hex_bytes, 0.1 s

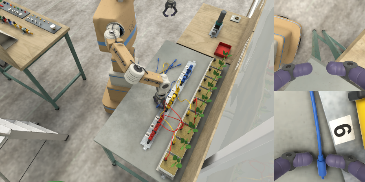R 165 1234 631, 1 100 0, 63 -1 -78, 17, tips 0 -17 130, 0 16 129. L 289 1048 1416, 6 100 -1, 98 -6 16, 18, tips 0 18 130, 0 -17 131. Base. Camera 2083, 0 85 52, 100 0 0

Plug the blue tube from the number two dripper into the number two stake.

800800800800800800DED8008187FB8007DC805800800800800800800DBF800800800800800800800800800
